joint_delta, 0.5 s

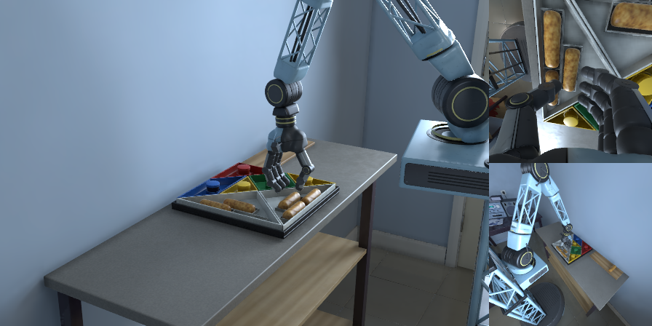R joints -20 32 -17 130 24 26 -12, 512 44 80, -10 2 -99, 99 -11 -11, 33, tips 0 -29 176, 30 27 178, 0 27 179, -30 27 178. Torso joints 595. Camera -6 1749 805, 34 -87 -35, -93 -36 0

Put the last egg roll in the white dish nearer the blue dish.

R648481516470421501243501t500500500i500500500m500500500r500500500
